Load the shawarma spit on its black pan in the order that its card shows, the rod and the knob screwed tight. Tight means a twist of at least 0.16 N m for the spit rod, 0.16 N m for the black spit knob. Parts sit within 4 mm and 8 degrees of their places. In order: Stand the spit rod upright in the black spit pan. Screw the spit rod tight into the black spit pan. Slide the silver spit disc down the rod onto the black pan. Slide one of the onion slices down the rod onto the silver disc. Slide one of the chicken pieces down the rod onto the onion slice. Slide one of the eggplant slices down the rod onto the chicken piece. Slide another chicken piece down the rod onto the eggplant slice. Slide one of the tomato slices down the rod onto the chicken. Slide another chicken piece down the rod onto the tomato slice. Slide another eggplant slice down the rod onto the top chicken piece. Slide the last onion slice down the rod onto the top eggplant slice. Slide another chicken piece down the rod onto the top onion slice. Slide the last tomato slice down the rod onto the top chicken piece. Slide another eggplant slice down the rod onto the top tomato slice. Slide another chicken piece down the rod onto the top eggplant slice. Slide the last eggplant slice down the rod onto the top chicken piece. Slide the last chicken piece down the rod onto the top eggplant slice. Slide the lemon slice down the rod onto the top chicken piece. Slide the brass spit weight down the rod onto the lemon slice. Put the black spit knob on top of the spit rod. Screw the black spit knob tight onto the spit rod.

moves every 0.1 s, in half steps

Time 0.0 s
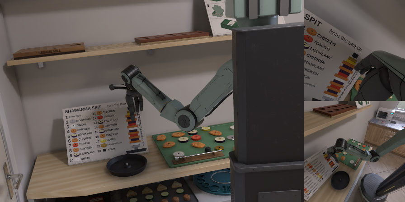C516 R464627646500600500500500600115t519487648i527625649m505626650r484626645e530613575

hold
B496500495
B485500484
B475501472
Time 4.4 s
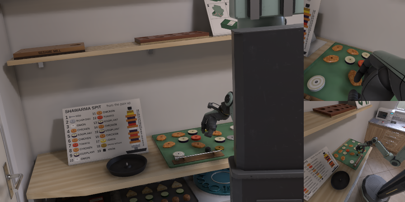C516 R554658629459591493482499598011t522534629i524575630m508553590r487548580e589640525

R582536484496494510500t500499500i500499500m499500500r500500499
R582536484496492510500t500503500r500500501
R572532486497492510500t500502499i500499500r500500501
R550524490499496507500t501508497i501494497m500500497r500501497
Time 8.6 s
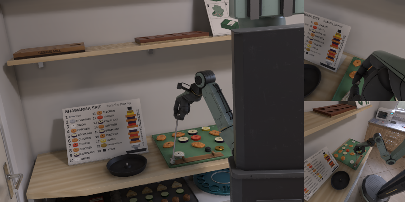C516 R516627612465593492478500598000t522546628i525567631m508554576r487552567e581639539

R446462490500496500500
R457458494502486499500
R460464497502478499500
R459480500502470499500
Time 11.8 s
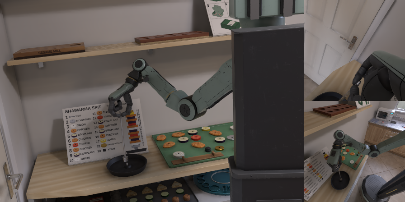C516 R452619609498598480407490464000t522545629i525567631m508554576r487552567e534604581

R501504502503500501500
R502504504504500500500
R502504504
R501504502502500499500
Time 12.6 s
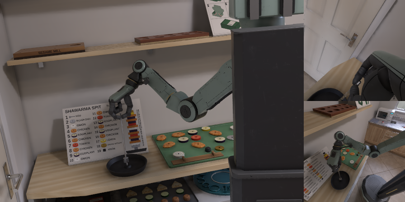C516 R452621610498599484407492463000t522545629i525567631m508554576r487552567e535605580

R503504503
R501504502502500499500
hold
hold
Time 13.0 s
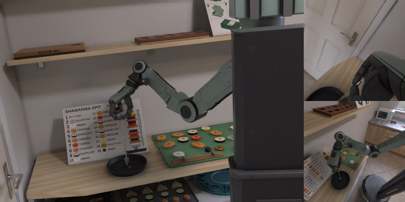C516 R453622611498599486407493463000t522545629i525567631m508554576r487552567e535606580

hold
hold
hold
hold
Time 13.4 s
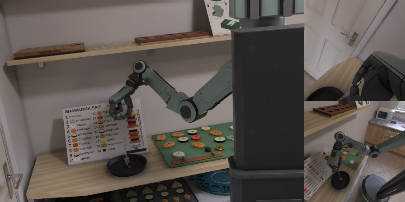C516 R453622611498599486407493463000t522545629i525567631m508554576r487552567e535606580

R502500499
hold
R500500500
R500500500
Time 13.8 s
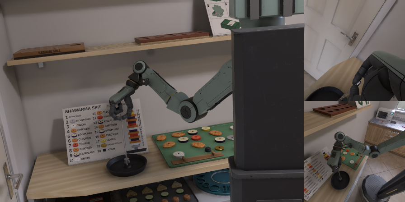C516 R453623611498599486407493463000t522545629i525567631m508554576r487552567e535606580

hold
R502502499
R502504499
R500504500
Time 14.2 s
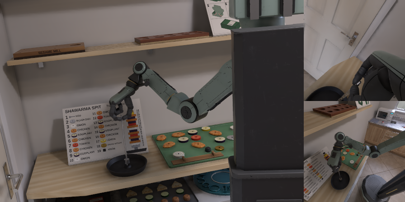C516 R453623611498599486407492463000t522545629i525567631m508554576r487552567e536606580

R500504500
R500506500
R500508500
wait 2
R502506499
R502502499
R500500500
R500498500
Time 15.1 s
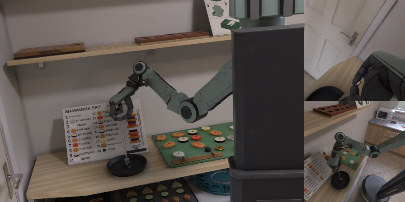C516 R453623611498599486407493463000t522545628i525567631m508554576r487552567e535606580

R500496500
R500494500
hold
R502496499
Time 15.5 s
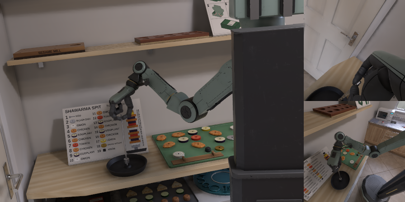C516 R453623611498599486407493463000t522545629i525567631m508554576r487552567e535606580

hold
R500498500
hold
hold
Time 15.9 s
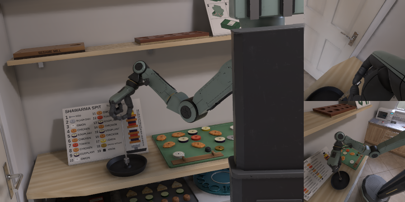C516 R453623611498599486407493463000t522545629i525567631m508554576r487552567e535606580

hold
hold
R500498500
hold
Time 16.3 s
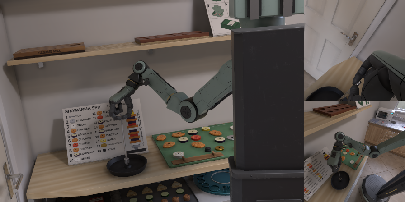C516 R453623611498599486407493463000t522545629i525567631m508554576r487552567e535606580

hold
hold
R501500502
hold
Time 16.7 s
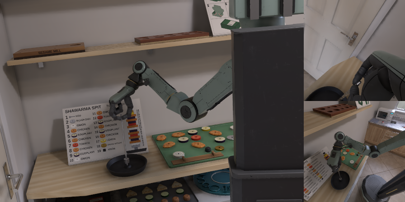C516 R453623611498599486407493463000t522545629i525567631m508554576r487552567e535606580

hold
R498498501
R498500501
R500502500
